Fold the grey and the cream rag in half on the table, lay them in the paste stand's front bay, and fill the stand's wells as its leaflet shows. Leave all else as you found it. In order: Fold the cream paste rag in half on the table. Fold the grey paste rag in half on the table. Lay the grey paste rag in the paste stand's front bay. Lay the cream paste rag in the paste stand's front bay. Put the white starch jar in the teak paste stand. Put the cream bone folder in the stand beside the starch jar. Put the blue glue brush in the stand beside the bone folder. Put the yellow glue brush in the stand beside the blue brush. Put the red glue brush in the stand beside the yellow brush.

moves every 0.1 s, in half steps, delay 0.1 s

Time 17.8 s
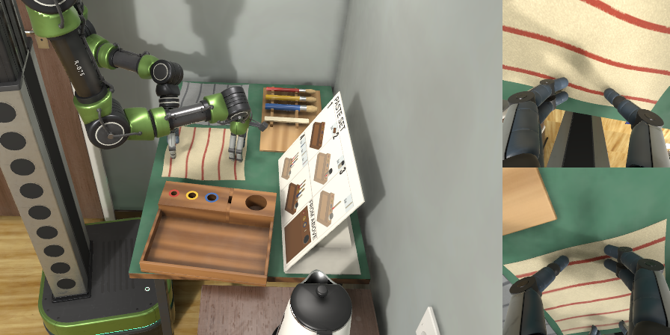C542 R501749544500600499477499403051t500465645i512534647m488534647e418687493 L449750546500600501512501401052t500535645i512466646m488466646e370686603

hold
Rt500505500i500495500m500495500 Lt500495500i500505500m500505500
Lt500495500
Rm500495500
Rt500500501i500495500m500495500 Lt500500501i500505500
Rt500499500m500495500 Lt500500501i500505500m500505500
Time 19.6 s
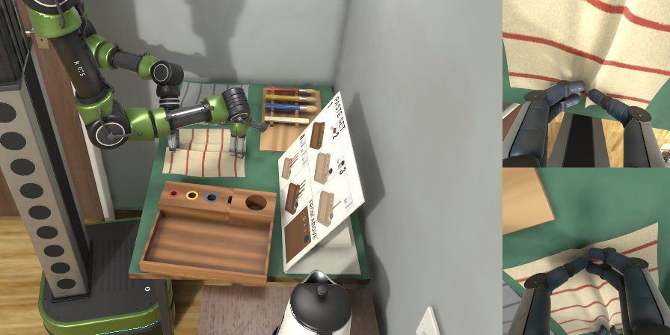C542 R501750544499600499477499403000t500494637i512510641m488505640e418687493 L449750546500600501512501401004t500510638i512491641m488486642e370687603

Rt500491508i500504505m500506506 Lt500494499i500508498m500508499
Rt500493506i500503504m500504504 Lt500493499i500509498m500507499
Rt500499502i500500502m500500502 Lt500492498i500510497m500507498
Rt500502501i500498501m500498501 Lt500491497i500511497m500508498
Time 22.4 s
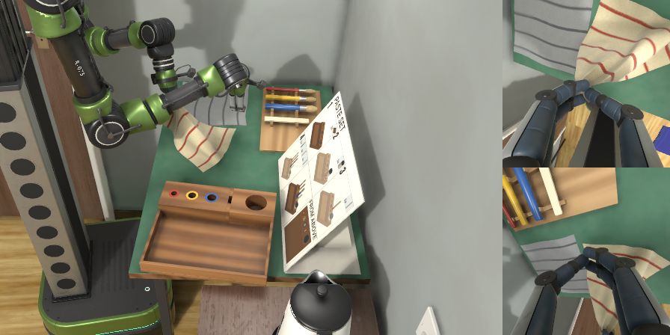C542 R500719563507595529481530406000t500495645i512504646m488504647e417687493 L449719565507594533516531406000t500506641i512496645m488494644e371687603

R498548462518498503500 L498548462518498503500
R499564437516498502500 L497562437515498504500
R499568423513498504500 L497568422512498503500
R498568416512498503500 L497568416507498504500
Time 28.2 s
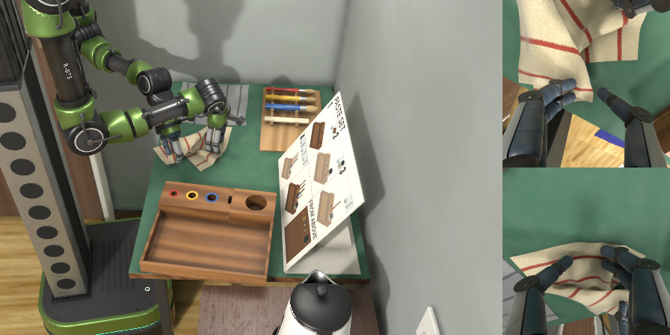C542 R484747547498600499470499405041t500471645i512529646m488529646e405688487 L452747533506600505547501412030t500524646i512477646m488477646e375687603

Ri500501500
L498506499500500500500
Rt500498500 Lm500500501
hold
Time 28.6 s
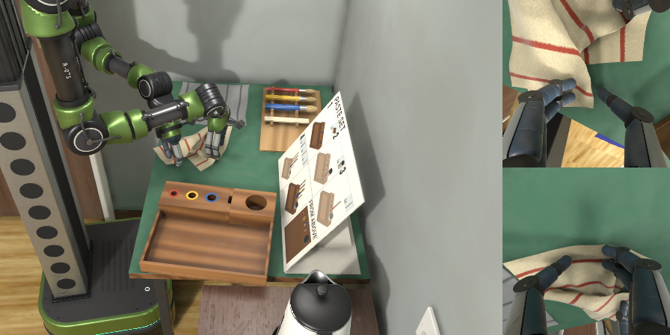C542 R484749547499600500470499405043t500470645i512531647m488531647e405688487 L452749533506600505547501412030t500524646i512477646m488477646e376687603

Rt500497500m500500499
Rt500504500i500495500m500494499 Lt500495500i500505500m500504501
Rm500495500
Lt500495500
Rt500504500i500499500m500496500 Lt500495500i500505500m500499500
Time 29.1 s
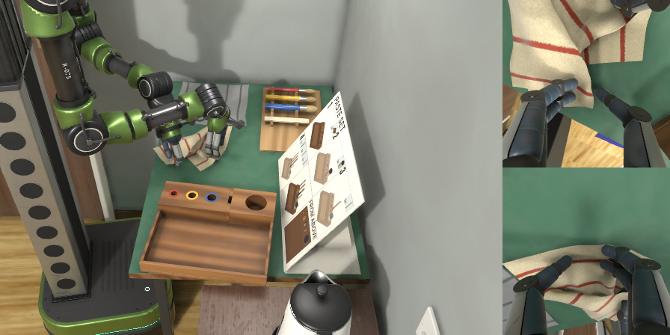C542 R484749547499600500470499405040t500471645i512530647m488527646e405688487 L452749533506600505547502412024t500520646i512481646m488478646e376687603

Rt500504500m500495500 Lt500495500i500505500
Lt500495500
Rt500499500i500499500m500495500 Lt500494500i500505500
Rt500499500m500495500 Lt500494500i500505500m500499501
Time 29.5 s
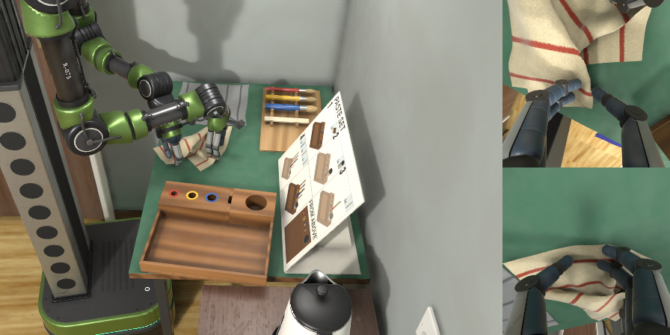C542 R484749547499600500470499405038t500472645i512531647m488523646e405688487 L452749533506600505547501412019t500517646i512485647m488476646e376687603

Ri500499500m500495500 Lt500494500i500505500m500499501
Rm500495500 Lt500493500i500505500
Rm500495500 Lt500493499i500505500
Rm500495500 Lt500493499i500505500
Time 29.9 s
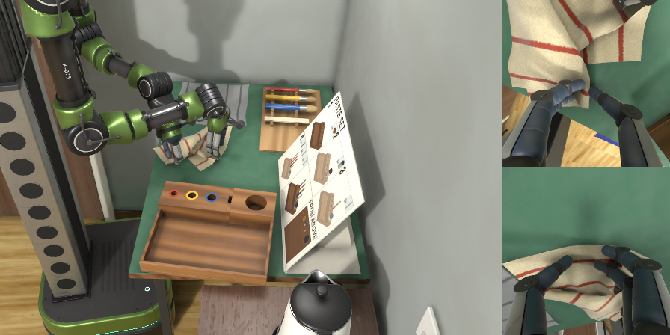C542 R484749547499600500470499405036t500471645i512531646m488518647e405688487 L452749533506600504547501412012t500512646i512489647m488476646e376687603

Rm500495500 Lt500492499i500506499
Ri500501500m500494499 Lt500493499i500507499
R498508499t500505499i500497499m500496498 Lt500494497i500506498m500503500
Rt500514496i500490498m500489496 Lt500485492i500514494m500511497
Rt500522492i500483496m500483493 Lt500477486i500521490m500518494
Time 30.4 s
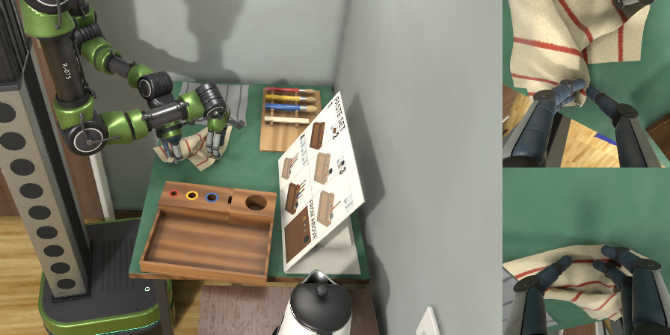C542 R484749547498600500470499405035t500470645i512530646m488516647e405688487 L452749533506600504547501412008t500508647i512490648m488475647e376687603

Rt500523492i500482496m500484494 Lt500477486i500521490m500518494
Rt500516494i500482496m500487495
Rt500509497i500487497m500490496 Lm500508497
Rt500508498i500491498m500489496 Lm500507498
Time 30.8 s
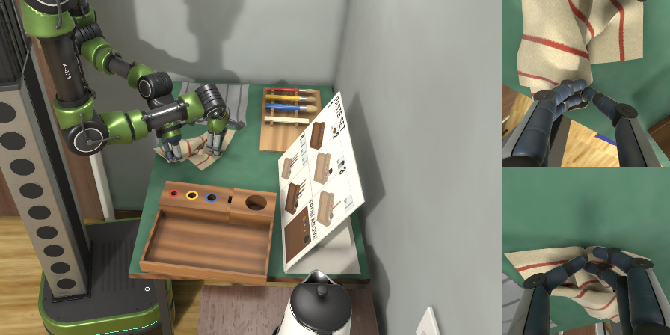C542 R484750547498600499470499405003t500490639i512517643m488503642e405688487 L452749533506600505547501412000t500504644i512492647m488488643e376687603

Rt500508498i500494499m500488496
Rt500508498m500487496
Rt500509497i500497500m500486495
Rt500510496i500497499m500485494
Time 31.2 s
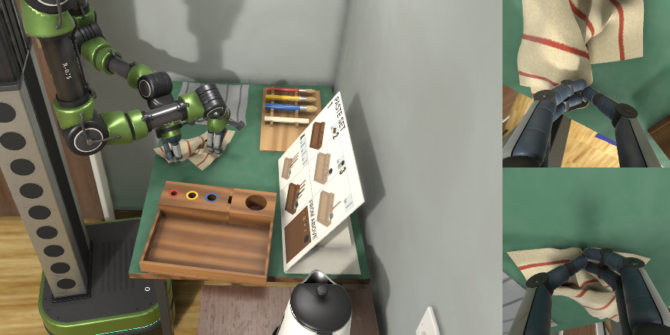C542 R484750547498600500470499405000t500492640i512507641m488503644e405688487 L452749533506600505547501412000t500504644i512492647m488488643e376687603

R498500499t500511496i500496499m500485494 L498502501
R498496499t500511495i500496499m500484494 L500496500
R498486499i500495499m500484493 L500486500
R498474499t500512494m500483492 L500472500
R498468499i500495498 L500466500t500481489
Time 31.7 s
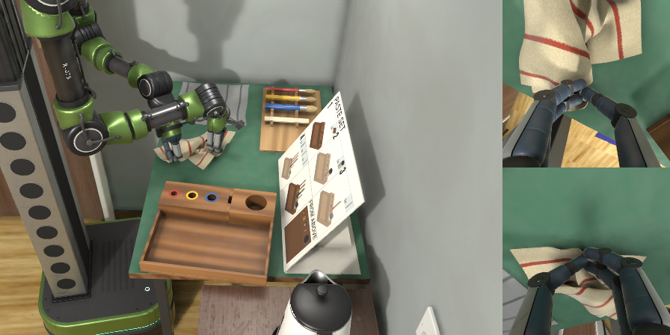C542 R484749547498600499470499405000t500493641i512505642m488502645e405688487 L452748533506600505547501412000t500501643i512491648m488488643e376687603

R498474499t500513494i500495498 L498474499i500522489
hold
Rm500483492
Ri500494498 Lm500507497
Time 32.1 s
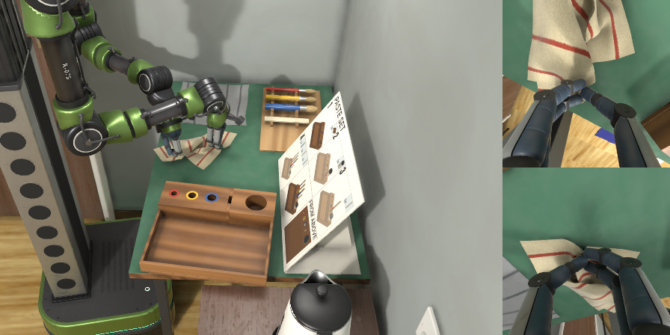C542 R483745547498600500470499405000t500493641i512505642m488502645e404688487 L452745533506600505547501412000t500501643i512491648m488488643e376687603

hold
Rt500514493
Ri500494497m500482491
hold
R501492502500498500500t500515493 L496490505502502501500
R511472505502492499500 L497470518504506501500
R522452510505486495500 L496448530506512502500
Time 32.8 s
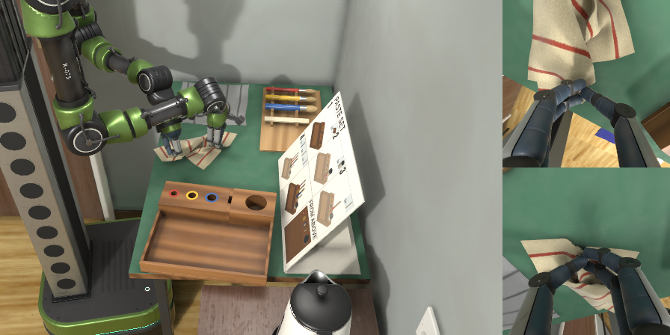C542 R484745547498600499470499405000t500493642i512504642m488501646e405688487 L452744533506600505547502412000t500501643i512491648m488488643e376687603

R532434513508482494500i500493497 L494430542508516502500
R537426517510480494500t500515492m500481490 L494422552512518503500
R539420523512480495500 L493420560515520504500
R539424532516484494500 L494426567519522505500
